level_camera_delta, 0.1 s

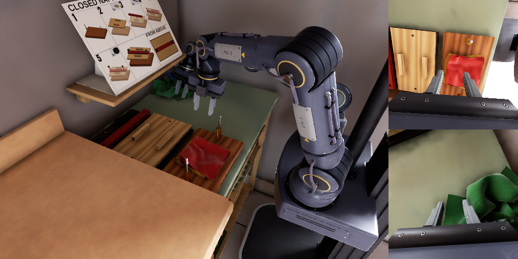R -62 652 1138, -28 92 -28, -71 0 71, 41. L 38 479 738, -6 99 9, 89 10 -45, 43. Base. Camera 680, 1 61 79, 100 -1 0

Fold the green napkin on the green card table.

R499508502500500500500 L500500500 B500500500
